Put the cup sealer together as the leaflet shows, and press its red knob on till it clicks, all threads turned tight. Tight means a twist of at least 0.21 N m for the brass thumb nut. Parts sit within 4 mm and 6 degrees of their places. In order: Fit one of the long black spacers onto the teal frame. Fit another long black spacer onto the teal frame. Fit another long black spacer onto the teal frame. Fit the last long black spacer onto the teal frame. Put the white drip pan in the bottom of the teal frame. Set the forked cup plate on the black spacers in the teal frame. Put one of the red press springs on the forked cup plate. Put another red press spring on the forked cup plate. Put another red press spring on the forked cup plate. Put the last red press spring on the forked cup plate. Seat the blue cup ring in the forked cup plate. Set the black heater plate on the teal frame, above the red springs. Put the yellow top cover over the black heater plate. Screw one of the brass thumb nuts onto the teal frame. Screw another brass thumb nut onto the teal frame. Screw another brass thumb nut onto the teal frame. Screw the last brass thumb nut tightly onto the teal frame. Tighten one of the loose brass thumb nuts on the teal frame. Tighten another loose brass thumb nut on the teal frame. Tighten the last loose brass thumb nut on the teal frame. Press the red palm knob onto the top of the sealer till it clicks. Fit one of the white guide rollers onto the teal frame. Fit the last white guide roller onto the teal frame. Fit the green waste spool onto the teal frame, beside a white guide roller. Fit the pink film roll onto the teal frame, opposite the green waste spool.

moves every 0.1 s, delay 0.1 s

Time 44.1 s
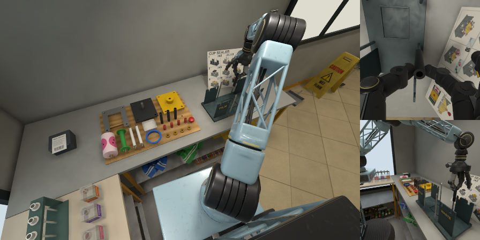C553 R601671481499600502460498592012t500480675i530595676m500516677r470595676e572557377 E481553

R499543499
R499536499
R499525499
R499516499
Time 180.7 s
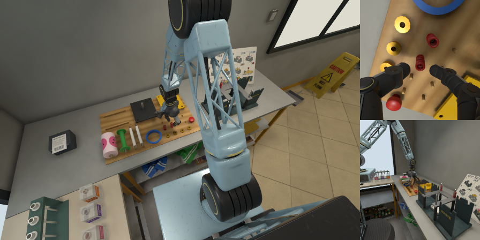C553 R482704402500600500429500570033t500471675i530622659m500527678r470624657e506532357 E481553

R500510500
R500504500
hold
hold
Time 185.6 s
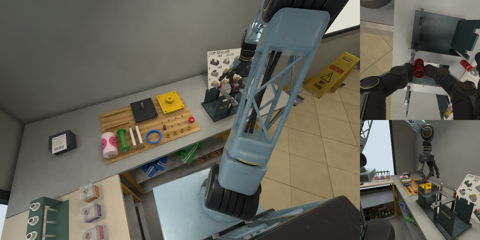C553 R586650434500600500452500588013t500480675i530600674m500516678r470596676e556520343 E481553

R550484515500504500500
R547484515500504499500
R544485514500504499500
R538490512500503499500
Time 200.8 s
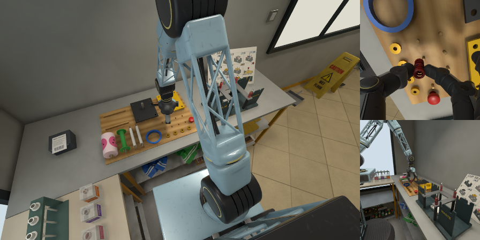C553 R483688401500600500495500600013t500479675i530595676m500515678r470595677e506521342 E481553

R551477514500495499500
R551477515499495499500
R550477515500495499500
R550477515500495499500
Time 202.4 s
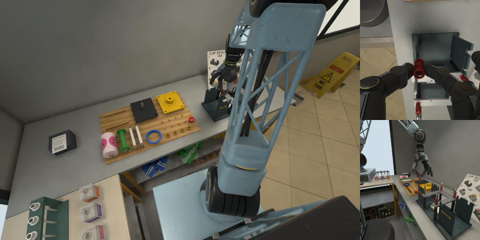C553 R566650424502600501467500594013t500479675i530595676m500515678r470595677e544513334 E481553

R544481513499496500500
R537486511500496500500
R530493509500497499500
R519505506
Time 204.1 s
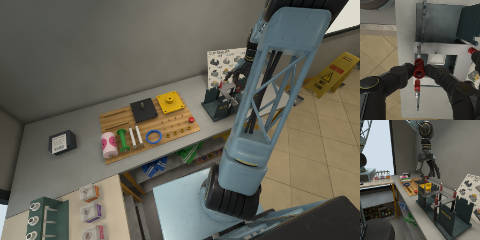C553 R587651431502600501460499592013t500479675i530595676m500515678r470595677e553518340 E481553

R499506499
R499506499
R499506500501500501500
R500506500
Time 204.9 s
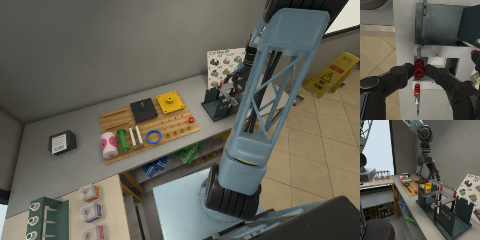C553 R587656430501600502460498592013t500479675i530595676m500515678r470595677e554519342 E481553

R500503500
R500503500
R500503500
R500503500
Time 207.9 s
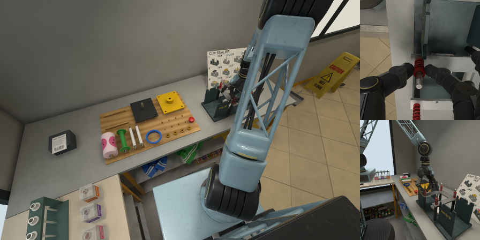C553 R586675430501600502460498592017t500478675i530595676m500518678r470595677e557526352 E481553

Rt500497500m500502500
Rt500492500i500510495m500509500r500510495
Ri500517491r500517491
Rt500495500i500517490r500521487
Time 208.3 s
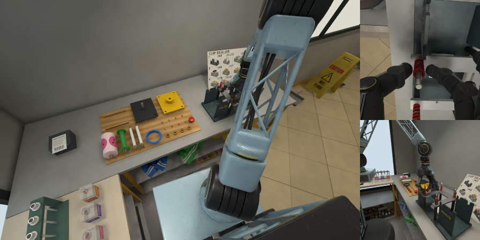C553 R586675430501600502460498592029t500472676i530603672m500524678r470604672e557526352 E481553

Rt500499500i500516489r500517488
Ri500513490r500510492
Ri500510493r500508493
Ri500506495
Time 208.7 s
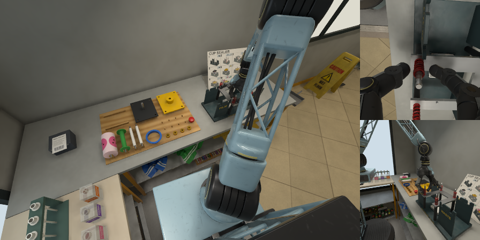C553 R586675430501600502460498592033t500470676i530621660m500527678r470619662e557526351 E481553

Ri500503498
Rr500505496
R500499500i500501499
R500493500
R500486500
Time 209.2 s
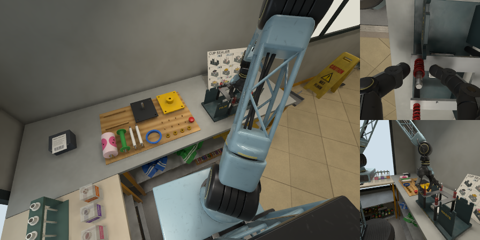C553 R586675430501600502460498592033t500471676i530624657m500527678r470624658e557525351 E481553

R500484500
R500487500
R500493500
hold
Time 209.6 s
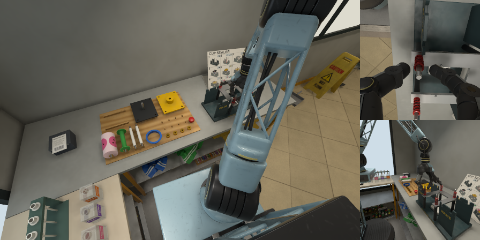C553 R587669430501600502460498592033t500471676i530624657m500527678r470625657e556523348 E481553

hold
hold
R500494500
R499488499
R494483498500502500500
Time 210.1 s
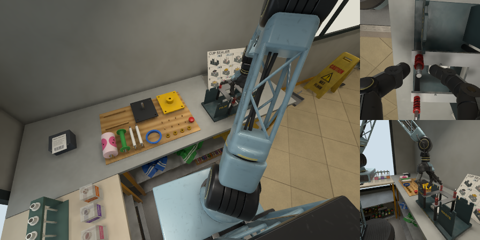C553 R586667430501600502460498592033t500471676i530624657m500527678r470625657e555522347 E481553

R486485495500503500500t500501500m500498500
R474492492500505500500
R465501489499507500500t500505499i500497503m500492498r500498502
R458507487499509500500t500502500i500501500m500499500r500500499
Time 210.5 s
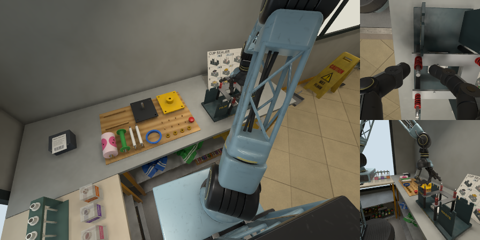C553 R579663428501600503465498594030t500471676i530624657m500525678r470625657e550519343 E481553

R455509487500510500500t500504499i500499501m500494498r500499501
R454508485500510501500t500500501i500501499m500503501r500501499
R453509485500510501500r500504497
R454509485499510500500i500503497r500503497
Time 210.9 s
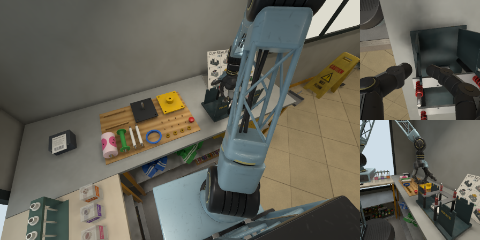C553 R561666422501600502479498598025t500474675i530622659m500522677r470623659e541516341 E481553

R454509485499510500500r500501499
R454508485500510501500
R454508486500510501500
R454508485500510501500
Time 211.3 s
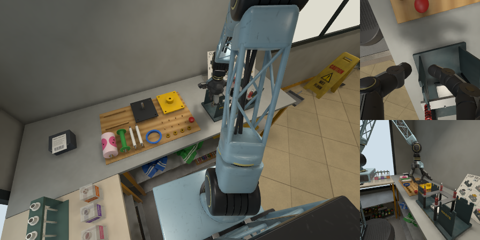C553 R542670416501600502494498600028t500473676i530622659m500524678r470625657e532515338 E481553

R453509485500509500500
R454509485500509500500
R454509486499510500500
R455508486499510501500i500504496
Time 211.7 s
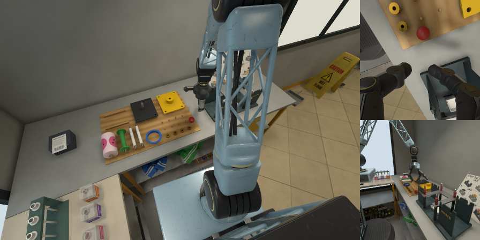C553 R522674410501600501507499600028t500473676i530622659m500525678r470625657e522515337 E481553

R455508486500510501500
R454509485500510501500
R453509485500510500500
R454509486500509500500
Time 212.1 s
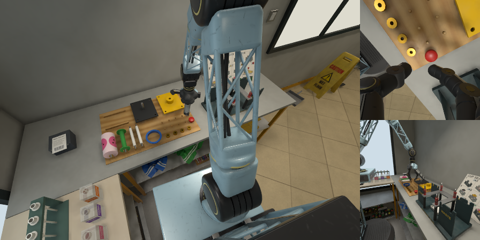C553 R503678404500600501522499597028t500473676i530622659m500525678r470625657e512516336 E481553

R455508485500509501500
R455509485500510501500
R454509486500510501500
R453509486500510500500
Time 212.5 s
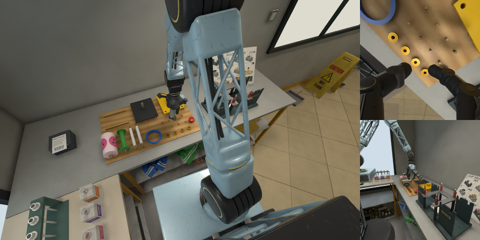C553 R484681398500600501536499593028t500473676i530622659m500525678r470625657e501518334 E481553

R454509486500510500500
R457512486500509501500
R461517487500508501500
R470526490499507501500
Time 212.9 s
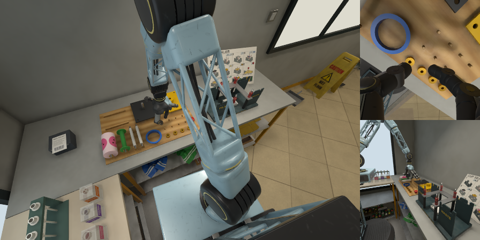C553 R466686393500600500548500588028t500473676i530622659m500525678r470625657e489522333 E481553

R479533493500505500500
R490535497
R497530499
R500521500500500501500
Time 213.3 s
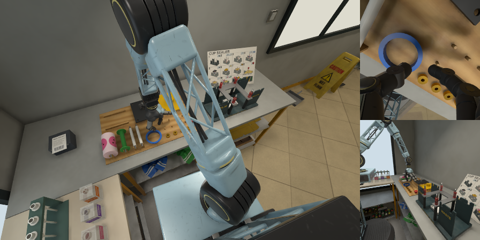C553 R459699390501600500553500585028t500473676i530622659m500525678r470625657e480530339 E481553

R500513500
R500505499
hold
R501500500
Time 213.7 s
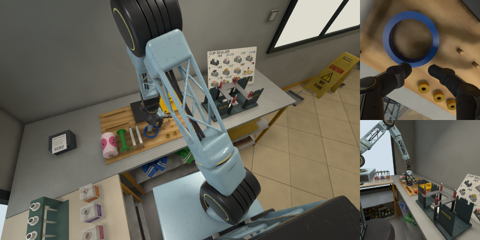C553 R458704390500600500553500584028t500473676i530622659m500525678r470625657e479532342 E481553

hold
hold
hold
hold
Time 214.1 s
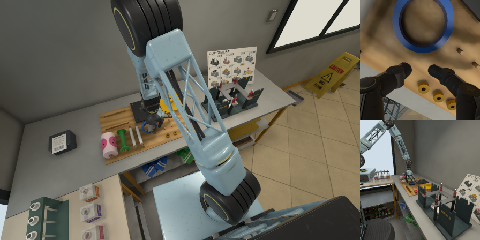C553 R458704390500600500553500585028t500473676i530622659m500525678r470625657e479532342 E481553

R500500501500502500500
R499499502500504500500
R498499504500509500500
R498498506500513500500
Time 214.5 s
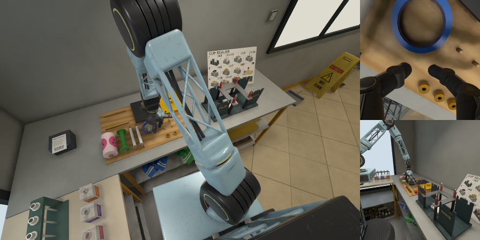C553 R458703391500600500559500581028t500473676i530622659m500525678r470625657e479532342 E481553

R498498507500516500500
R498498508500518500500
R497498507500519500500
R497498508500519500500
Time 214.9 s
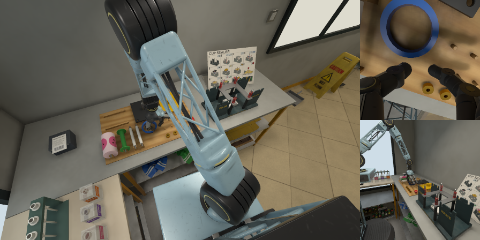C553 R457703394500600500577500564028t500473676i530622659m500525678r470625657e476533340 E481553

R497497508500518500500
R497497508500518500500
R497498507501519500500
R498498508501519499500
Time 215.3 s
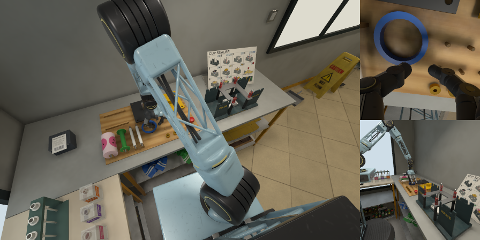C553 R456702397499600500591501541028t500473676i530622659m500525678r470625657e472534339 E481553

R497498508500518499500
R497498508500517500500
R498498506500515500500
R499498505500513500500
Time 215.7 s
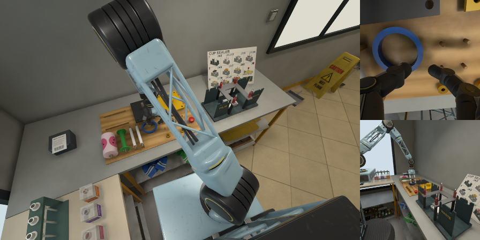C553 R455701400500600500599500517028t500473676i530622659m500525678r470625657e468536337 E481553

R499500504500509500500
R499503503500506500500
R500505501
R500507500
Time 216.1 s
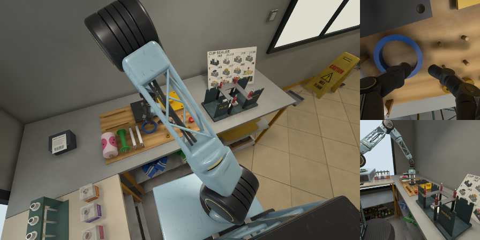C553 R454702401500600499600500507028t500473676i530622659m500525678r470625657e466538337 E481553

R501505500
hold
hold
hold
R499505500
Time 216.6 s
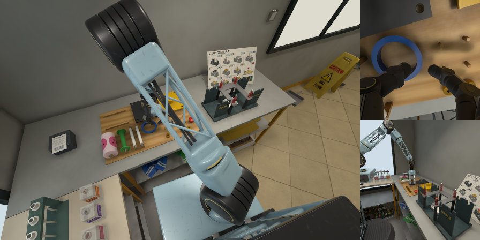C553 R454703401500600500600500508028t500473676i530622659m500525678r470625657e466538338 E481553

R499511499
R500517499
R500519499
R500516500
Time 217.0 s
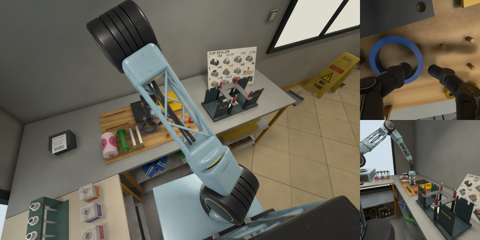C553 R454708401500600499600500508028t500473676i530622659m500525678r470625657e465542342 E481553

R500511500
R500505500
hold
hold
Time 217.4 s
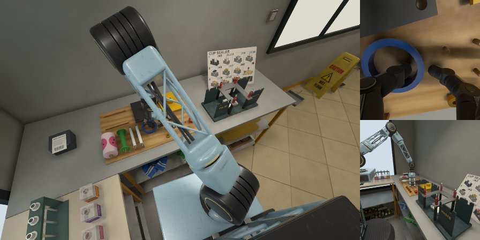C553 R454712401500600499600500508028t500473676i530622659m500525678r470625657e464544343 E481553

Rt500504500i500502498m500497500
Rt500506500m500495500
Rm500495500
Rt500506500i500503497m500495500
Rt500506500m500495500
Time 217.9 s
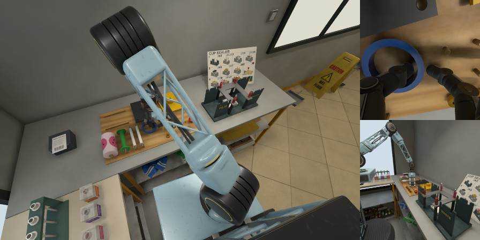C553 R454712401500600500600500508018t500478676i530621660m500520678r470625657e464544343 E481553

Rt500506500m500495500
Rt500506500m500495500
Rt500506500m500495500
Rt500501500m500495500
